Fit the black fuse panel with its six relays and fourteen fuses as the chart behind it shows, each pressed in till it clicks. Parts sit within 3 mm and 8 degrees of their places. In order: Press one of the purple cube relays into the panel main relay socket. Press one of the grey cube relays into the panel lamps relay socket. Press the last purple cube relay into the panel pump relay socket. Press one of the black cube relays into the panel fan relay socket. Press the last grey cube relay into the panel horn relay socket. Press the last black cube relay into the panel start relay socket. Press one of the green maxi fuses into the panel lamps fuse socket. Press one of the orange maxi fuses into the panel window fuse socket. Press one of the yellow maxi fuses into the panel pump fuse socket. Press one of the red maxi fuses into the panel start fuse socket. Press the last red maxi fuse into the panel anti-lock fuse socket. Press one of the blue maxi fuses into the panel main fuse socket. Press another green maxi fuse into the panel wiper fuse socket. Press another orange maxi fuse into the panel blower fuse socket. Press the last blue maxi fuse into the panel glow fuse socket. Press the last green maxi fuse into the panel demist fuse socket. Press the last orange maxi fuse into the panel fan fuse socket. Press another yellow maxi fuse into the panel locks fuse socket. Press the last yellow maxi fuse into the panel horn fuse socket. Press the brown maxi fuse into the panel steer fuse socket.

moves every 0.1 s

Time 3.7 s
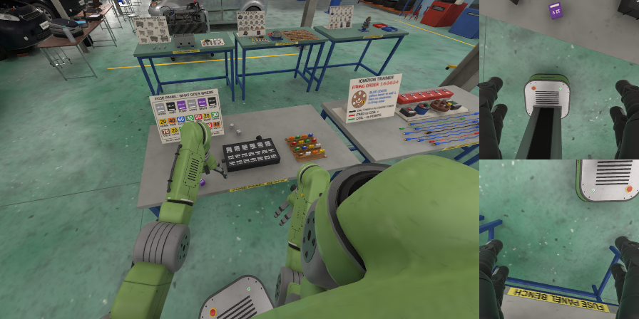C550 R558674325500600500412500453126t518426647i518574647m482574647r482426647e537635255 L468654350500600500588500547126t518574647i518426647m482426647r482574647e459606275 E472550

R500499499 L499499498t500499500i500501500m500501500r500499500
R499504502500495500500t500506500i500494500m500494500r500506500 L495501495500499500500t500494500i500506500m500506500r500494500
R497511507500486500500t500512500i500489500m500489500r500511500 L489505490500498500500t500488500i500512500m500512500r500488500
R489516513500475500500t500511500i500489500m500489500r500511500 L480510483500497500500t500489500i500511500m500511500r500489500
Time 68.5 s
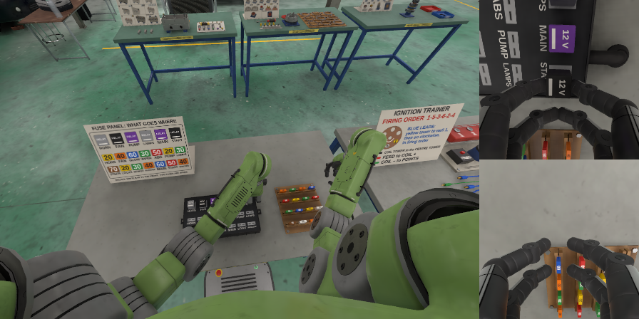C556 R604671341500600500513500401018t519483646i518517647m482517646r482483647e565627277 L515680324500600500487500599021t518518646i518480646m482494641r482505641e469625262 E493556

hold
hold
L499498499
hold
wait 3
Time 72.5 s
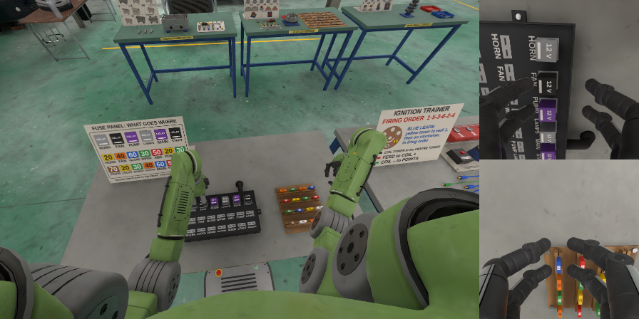C556 R604671341500600500513500401018t519483646i518517647m482517646r482483647e566627277 L461675322501600500487500599059t519538647i518462647m482463647r482538646e451625246 E493556

L447500496
L447499496
L447498495
L447497494e494493505
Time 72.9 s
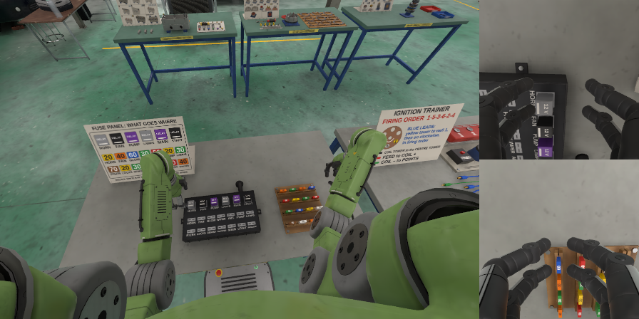C556 R604671341500600500513500401018t519483646i518517647m482517646r482483647e566627277 L436675320501600500487500599059t519538647i518462647m482463647r482538646e449624245 E493556

Re500499500 L447496494e493492507
L447496493
L447496493
L447494494
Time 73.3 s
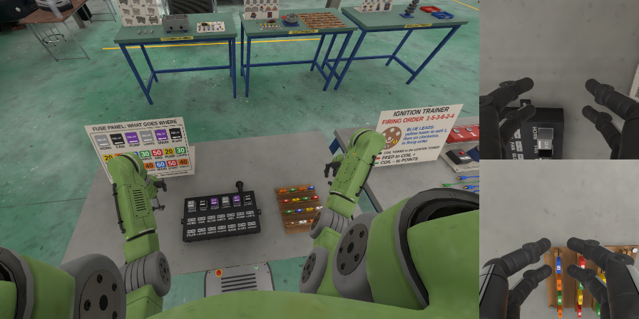C556 R604672341500600500513500401018t519483646i518517647m482517646r482483647e566628277 L414674318501600500487500599059t519538647i518462647m482463647r482538646e446622248 E493556

L447494493
L447493492
L447493492
L449493492
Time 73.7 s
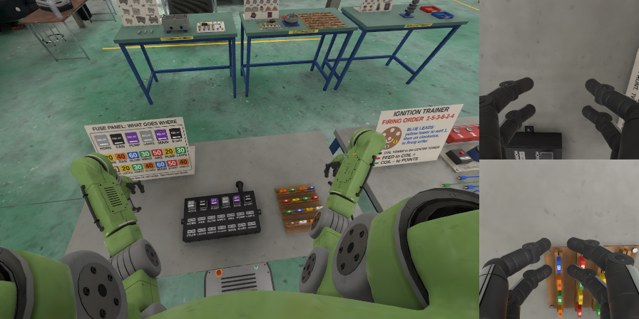C556 R605672341500600500513500401018t519483646i518517647m482517646r482483647e566628277 L392671315501600500487500599059t519538647i518462647m482463647r482538646e438619254 E493556

L456494493
L464495494
L476496496
L486497497
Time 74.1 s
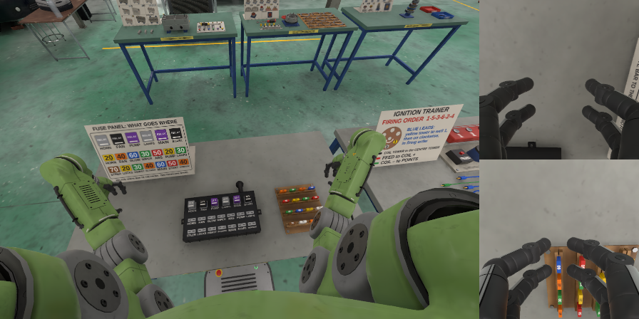C556 R605672341500600500513500401018t519483646i518517647m482517646r482483647e566628277 L377669313500600500487500599059t519538647i518462647m482463647r482538646e430616258 E493556

L494498498
hold
hold
hold
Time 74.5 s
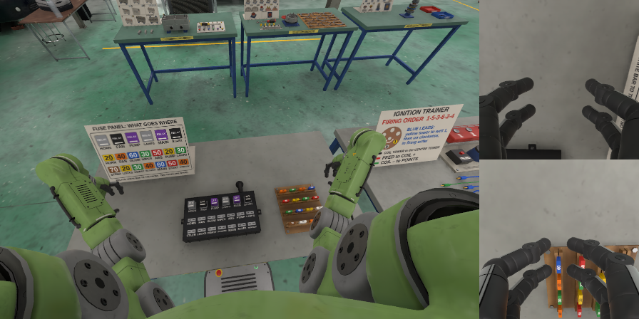C556 R605672341500600500513500401018t519483646i518517647m482517646r482483647e566628277 L375669313500600500487500599059t519538647i518462647m482463647r482538646e429616259 E493556

hold
L501500499
hold
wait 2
B498502500
